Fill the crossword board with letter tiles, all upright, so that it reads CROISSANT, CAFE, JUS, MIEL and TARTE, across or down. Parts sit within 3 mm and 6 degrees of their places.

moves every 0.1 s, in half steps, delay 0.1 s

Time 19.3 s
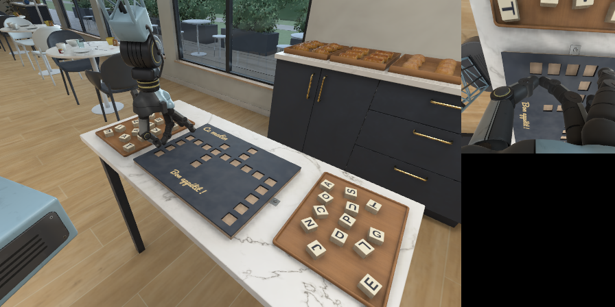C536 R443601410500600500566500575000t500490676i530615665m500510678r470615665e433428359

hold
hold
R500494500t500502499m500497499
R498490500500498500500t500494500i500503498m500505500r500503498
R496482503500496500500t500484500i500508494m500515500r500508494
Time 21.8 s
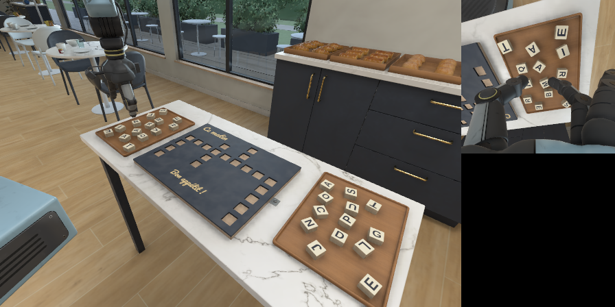C536 R408588446500600500445500583039t500468676i530622659m500530678r470625657e433436369

R475508498500534500500
R465514498500550500500
R455518496500566500500
R446522493500580500500
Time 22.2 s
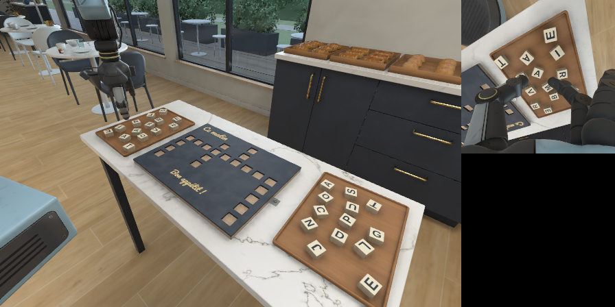C536 R403590445500600500472500596039t500468676i530622659m500530678r470625657e426436370

R440522494500588500500
R440522494502590500500
R440522494502590500500
R442522494502586502500
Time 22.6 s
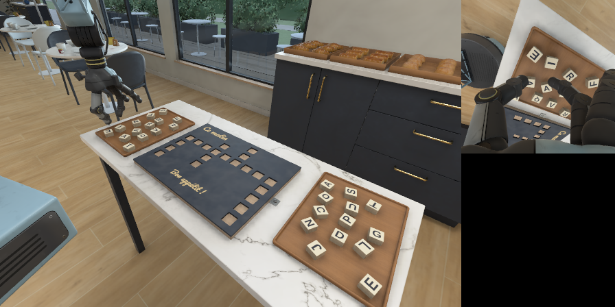C536 R390595444500600500536500593039t500468676i530622659m500530678r470625657e410437373

R450520494500572502500
R463516496500558500500
R475510496500540500500
R483506497500524500500
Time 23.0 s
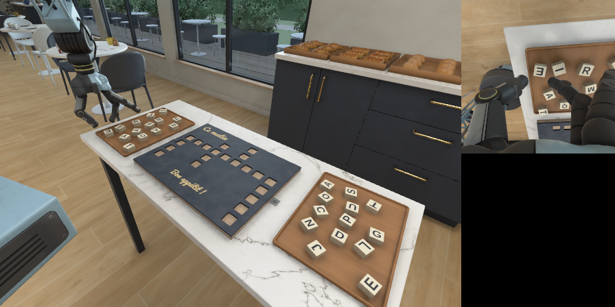C536 R380599443500600500577500564039t500468676i530622659m500530678r470625657e396438374

R494502499500510500500
hold
hold
hold
R503502506t500501500i500502498m500498500
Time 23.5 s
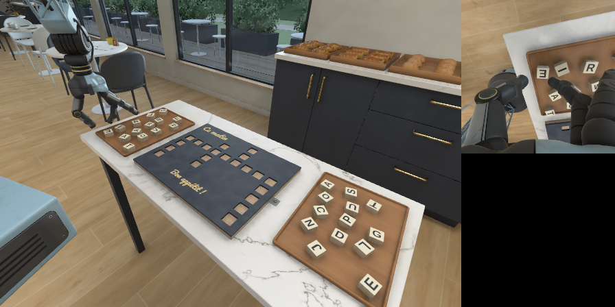C536 R379600443500600500581500558039t500468676i530622659m500530678r470625657e393439374

R506504511t500502499i500500499m500496499r500496503
R506508513t500501500i500502498m500499500r500500501
R506512511t500503499i500501499m500497499r500497503
R503518508t500501500i500505496m500501500r500502498
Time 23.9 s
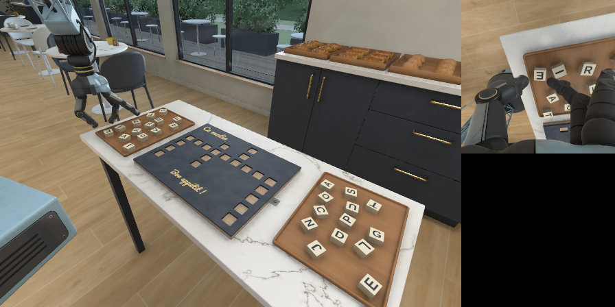C536 R380601445500600499581500558035t500469675i530620661m500528678r470622659e394440375

R503524506
R502526502m500501501r500502498
R502524500i500502498m500499501
R500514500t500504500m500496500
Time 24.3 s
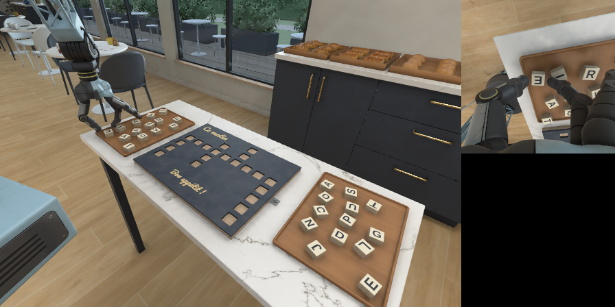C536 R380606446500600499581500558035t500470675i530624658m500528678r470624657e394444379

R500508500m500495500
Rm500495500
Rt500504500m500495500
Rt500504501m500495500
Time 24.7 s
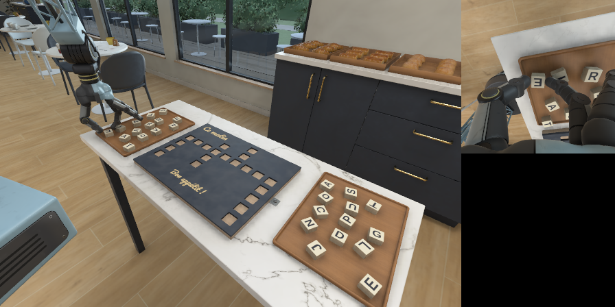C536 R380608446500600500581500558026t500474675i530624657m500523678r470625657e393445380

Rm500495500
Rt500504500m500495500
R500498500t500505500m500495500
R500492500t500501500m500499500
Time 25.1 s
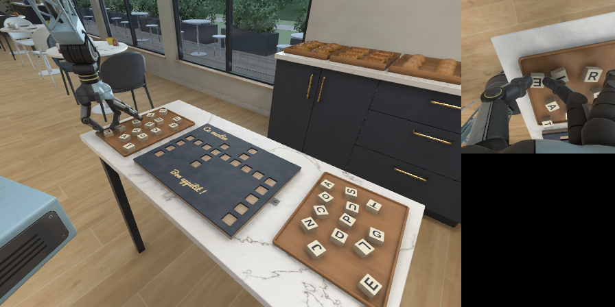C536 R380608446500600500581500558019t500477676i530624657m500519678r470625657e393445380

R502484498500498500500t500503499i500498502m500496498r500497503
R505474495500494500500t500503499i500495504m500496498r500494505
R515464491500488500500i500494505m500496499r500493506
R534460484500474500500t500503500i500502498m500498501r500502498
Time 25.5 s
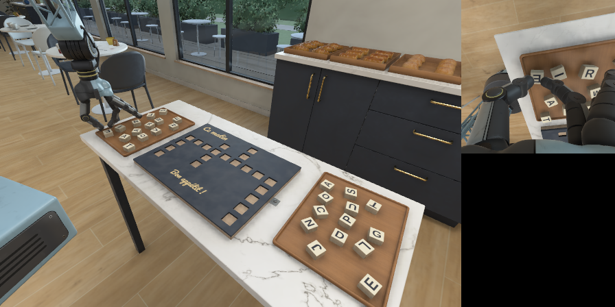C536 R381604445500600500579500561010t500481675i530621660m500514677r470621660e394443378

R554464471500458498500t500504501m500498502
R574472459498440500500m500497501
R589480450498428500500t500504500m500495500e594472468
R595490449498424500500t500505500m500494500e596478470
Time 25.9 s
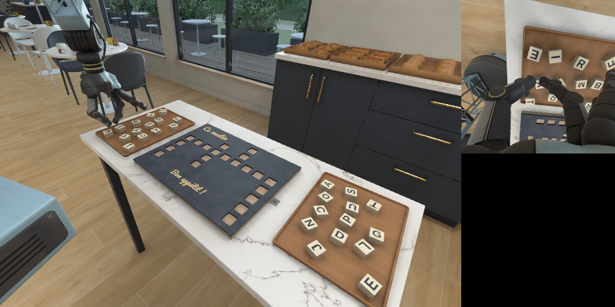C536 R391597440501600500559500581005t500484676i530624657m500512678r470624657e404436372

R593496450500426500500t500505500m500496500e590482471
R589502450498428500500t500505500
R589504450498430500500t500502499m500497498
R589506452498430500500t500503499i500496504m500495498r500496504
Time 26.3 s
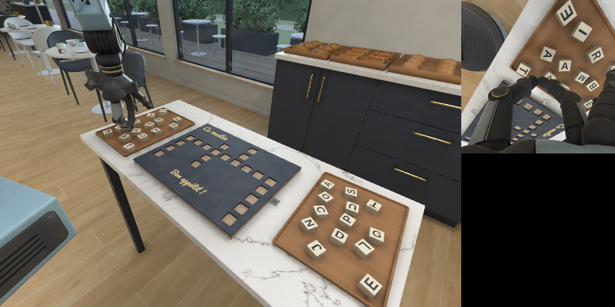C536 R414596428500600500500500600000t500488676i530625657m500508679r470625657e424431365

R587508453500428500500i500493505r500494505
R589512450500428500500i500494505r500493506
R585514453498432500500i500496503r500496503
R576514459498440500500i500497503r500496503
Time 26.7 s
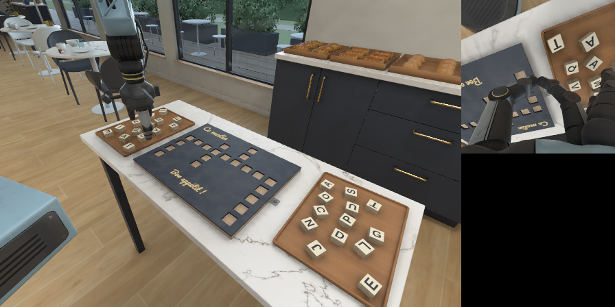C536 R433598418500600500449500586000t500488676i530618662m500508678r470619662e442431358

R559514468500452498500i500496503
R539510479500468498500r500497502
R518506489500484500500i500499500
R508502497i500499500
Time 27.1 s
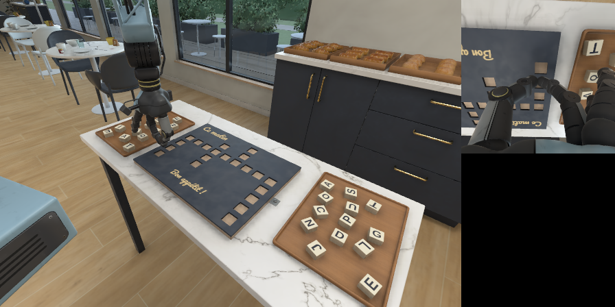C536 R444601412500600500425500566000t500488676i530614665m500508678r470615665e454432353

hold
hold
hold
R500496500t500500499i500502499m500498499r500501500
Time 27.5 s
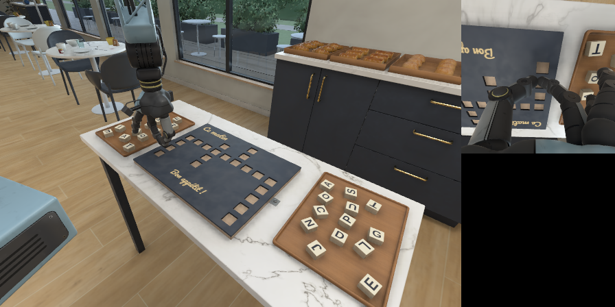C536 R444601412500600500424500566000t500488676i530614665m500508678r470615665e455432353

R498490500t500492500i500505497m500508500r500505497
R496482503t500485500i500508494m500519500r500508494
R493476509t500482500i500509493m500521500r500508493
R484472523
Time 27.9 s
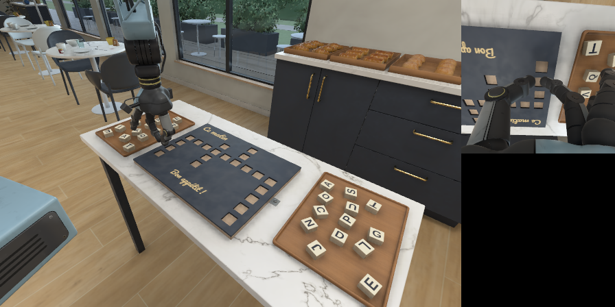C536 R444599412500600500425500566008t500483676i530618662m500514678r470619662e454431352

R472470537
R459472556r500503497
R451474569
R444480576
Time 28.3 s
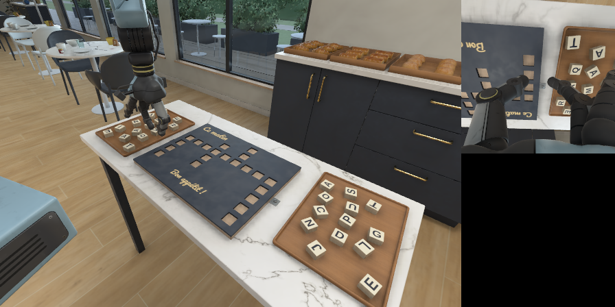C536 R437592422500600500425500566037t500469676i530625657m500529678r470622659e451430352

R444486576e482522540
R452488567r500504496e486522537
R462490553e487518529
R474492537
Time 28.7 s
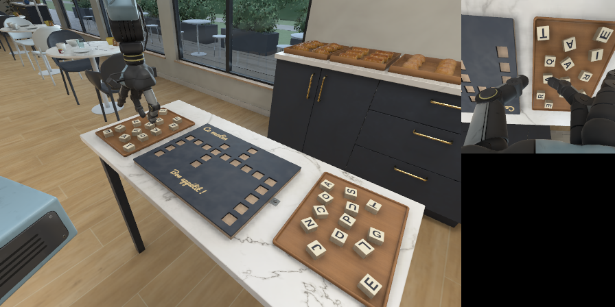C536 R426589437500600500425500566038t500469676i530625657m500530678r470622659e447434360

R483496521
R493498509
hold
hold
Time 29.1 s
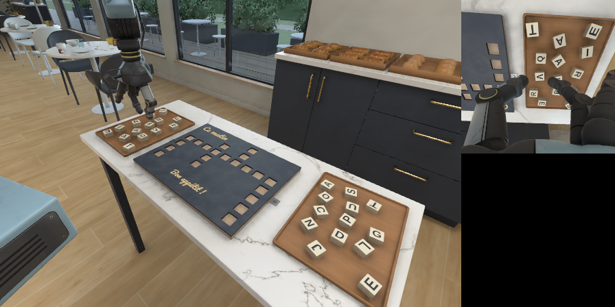C536 R423588441500600500425500566038t500469676i530625657m500530678r470622659e445436363

R500500500
hold
R494502499500506500500
R486504500500516500500
R472508501500532500500
R460510501500548500500
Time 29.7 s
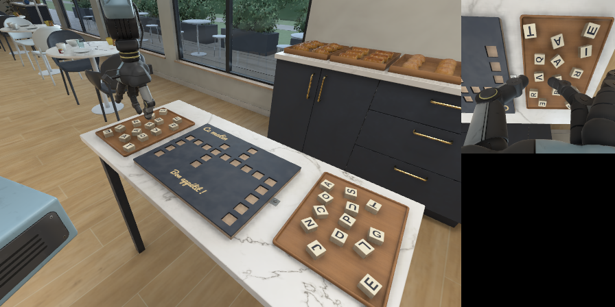C536 R421588441500600500428500570038t500469676i530625657m500530678r470622659e444436364

R443514501500564500500
R433518501500576500500
R429520502500582500500
R427518502500584500500
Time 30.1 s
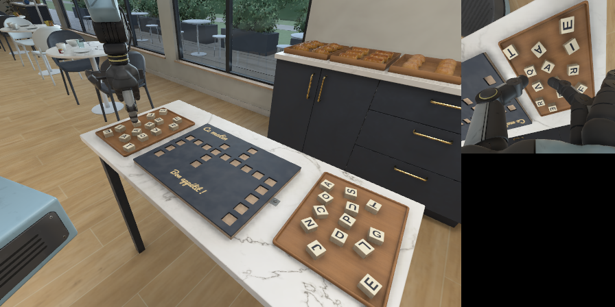C536 R410592441500600500466500594038t500469676i530625657m500530678r470622659e431435368

R427518502500586500500
R425518502502586500500
R427520502502584500500
R431518501500580500500e427510512
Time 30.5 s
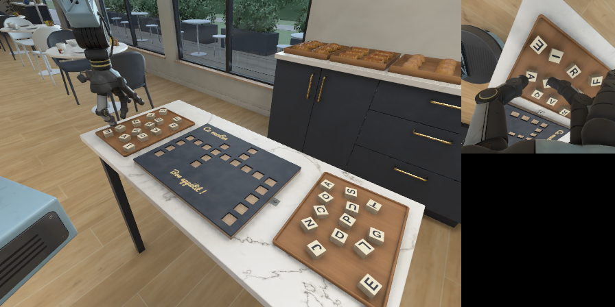C536 R395596441500600500529500596038t500469676i530625657m500530678r470622659e413436372

R441516502500568500500
R454512504502554500500
R468506501502538500500
R480504499500522500500
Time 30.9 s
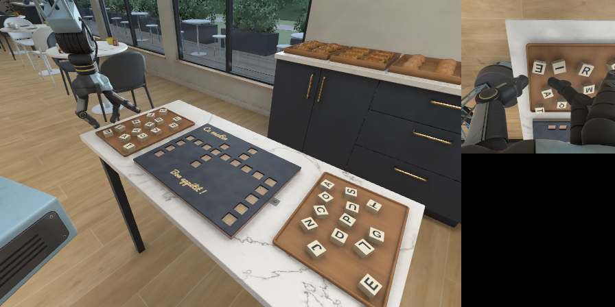C536 R382599442500600500572500569038t500469676i530625657m500530678r470622659e398438374

R492502499500510502500
hold
hold
R501500504t500501500m500498500r500503498
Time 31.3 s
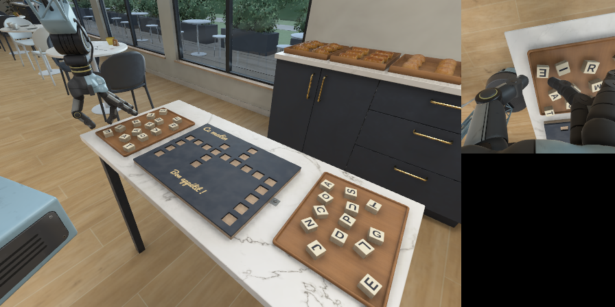C536 R379600442500600500580500560038t500469676i530625657m500530678r470622659e396439374

R502500510r500504496
R501500516500498500500m500499500r500503497
R501500520r500501499
R501500518
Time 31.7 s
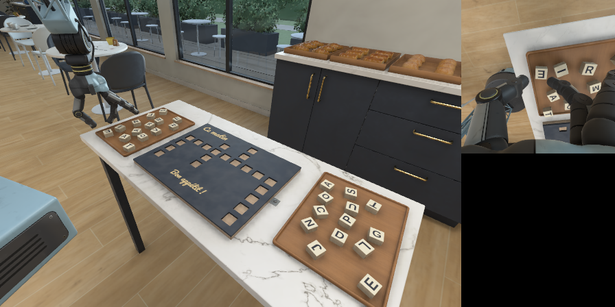C536 R379600444500600500579500561035t500469676i530625657m500528678r470625657e396439375

R500500512
R499498506
hold
hold
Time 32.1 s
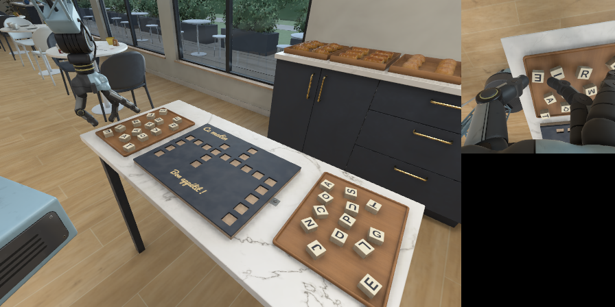C536 R379600447500600500579500561035t500470676i530625657m500528678r470625657e396441376

R500502500
R500504500500500498500
R500508502
R500512500500502500500
R500518500
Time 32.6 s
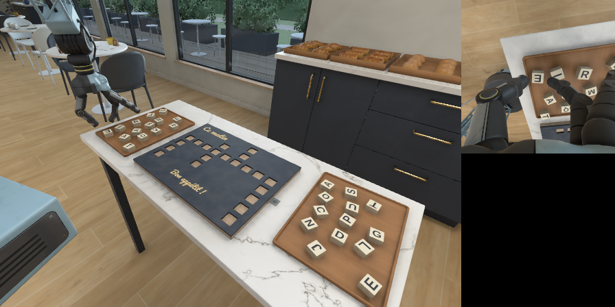C536 R379600447500600500579500561035t500470676i530625657m500528678r470625657e395441377

R500524500
R500526500
R502522498t500502500m500498500
R502514498t500505500m500494500
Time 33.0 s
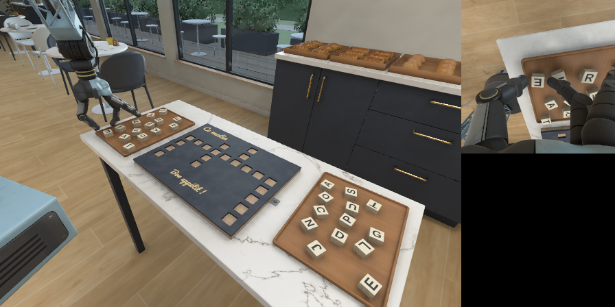C536 R379606447500600500580500561035t500470676i530625657m500528678r470625657e395444379

R500508500t500505500
Rt500505500m500494500
Rt500505500m500494500
Rt500505500m500494500
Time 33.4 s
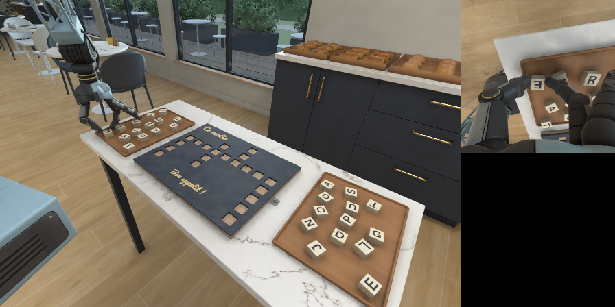C536 R379608447500600500580500561025t500474676i530625657m500523678r470625657e394445380

Rt500505500m500494500
Rt500505500m500494500
Rt500505500m500494500
R500494498t500505500m500494499
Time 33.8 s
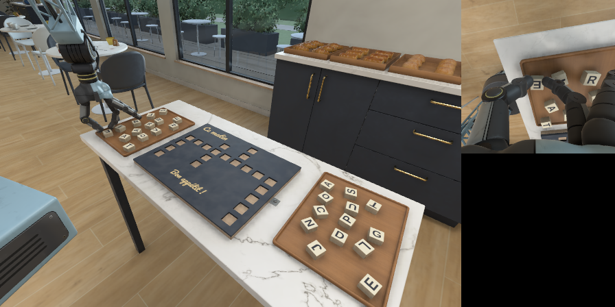C536 R379608447500600500580500561014t500479676i530625657m500517679r470625657e394445380

R502486498t500505500m500494499
R506476497500496500500t500505500m500499500
R513466494500490500500t500502499i500499501m500497499r500499501
R532462482500476500500t500502499i500497503m500496499r500495504
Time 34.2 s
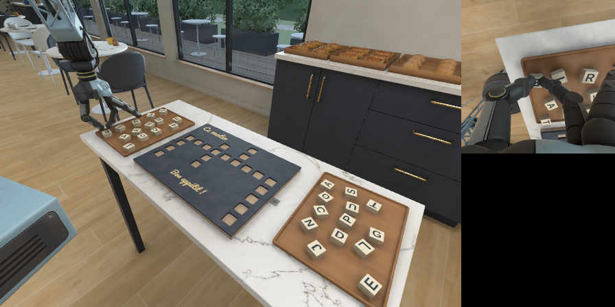C536 R379605446500600500579500562003t500485676i530625657m500511678r470625657e395443378

R552462471498460500500t500503500i500499500m500497500r500500499
R574470457498442500500t500504500i500500499m500497500r500501499
R589480448500430500500i500502498
R594490446500428500500t500501500m500499500
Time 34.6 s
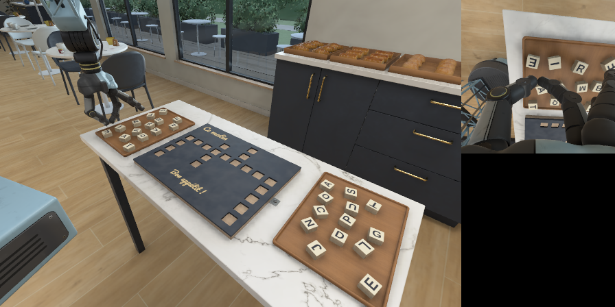C536 R390597441500600500558500581000t500487676i530623658m500509678r470623658e405436372

R593496448498428500500t500502499i500498502m500496498r500497503
R591502448498428498500i500494505r500494505
R591502448498430500500i500493506r500493506e590490469
R590504446498430500500i500494505m500496499r500494505e592494466
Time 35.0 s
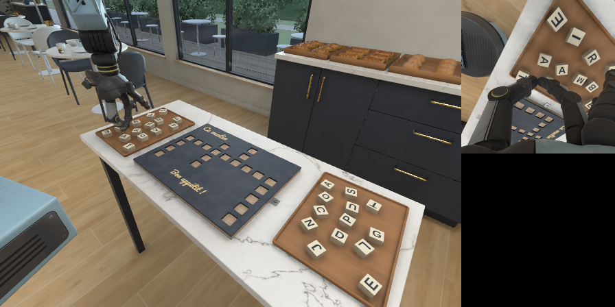C536 R410596430500600500508500600000t500488676i530622659m500508678r470622659e423432365

R594508446498428500500i500495504r500495504e589498465
R591512448500430500500e585502463
R583512451500434500500
R576514455498440500500i500498501
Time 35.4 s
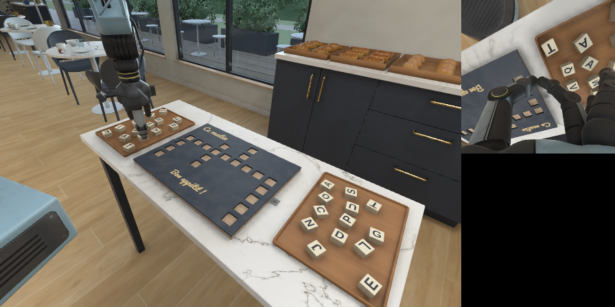C536 R429598419500600500456500590000t500488676i530616664m500508678r470616664e442431358

R561514465498454498500r500499501
R539510477500470498500
R520506488500484500500
hold
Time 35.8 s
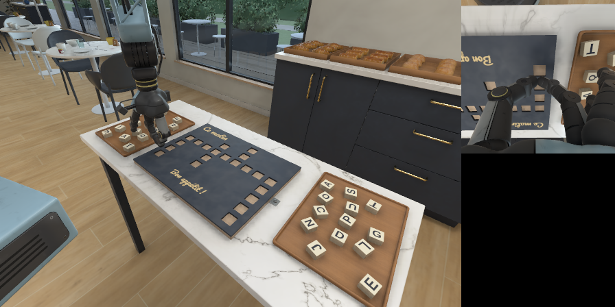C536 R442600411500600500428500569000t500488676i530614665m500508678r470615665e454432353

Rr500500499
hold
Rr500500499
R500498500t500500499i500501499m500499499r500501499
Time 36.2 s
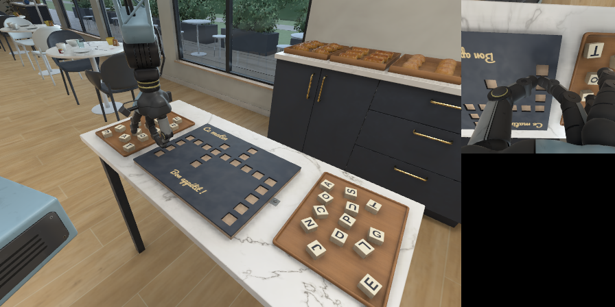C536 R443601411500600500426500567000t500488676i530614665m500508678r470614665e455432352

R500492500t500492500i500505497m500508500r500505497
R498486502t500485500i500508494m500518500r500509494
R497480505t500482500i500508494m500521500r500508494
R489474516i500506495r500505495
